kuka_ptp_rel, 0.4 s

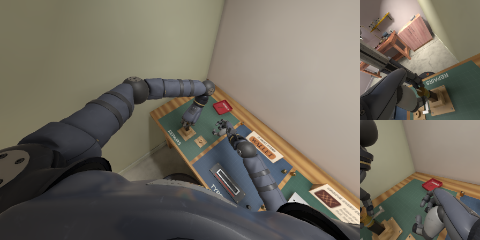R joints -10 27 -21 113 17 -36 65, 460 -114 119, 23 69 -68, 95 -31 0, 11, tips 18 28 106, 17 65 108, 7 43 74, -10 41 66, -21 39 59. L joints 69 4 -96 63 94 -106 -147, 450 40 139, 0 0 -100, 87 -49 0, 16, tips 15 -31 124, 23 -64 125, 6 -60 125, -10 -43 56, -22 -42 51. Torso joints 860. Base. Head 12 60. Camera 116 13 735, 49 10 -86, 21 -98 0

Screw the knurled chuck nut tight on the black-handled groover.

R: PTP_REL {A1 0.03, A2 -0.09, A3 -0.03, A4 0.01, A5 -0.10, A6 -0.09, A7 0.00}
L: PTP_REL {A1 -2.25, A2 3.52, A3 5.28, A4 -0.39, A5 3.78, A6 3.75, A7 14.32}
L: GRIP(22.6)
L: SET_thumb({thumb_x -1.3, thumb_y 16.0, thumb_z 3.3})
L: SET_index({index_x 1.4, index_y -11.6, index_z 2.1})
L: SET_middle({middle_x 0.1, middle_y -7.9, middle_z 1.4})
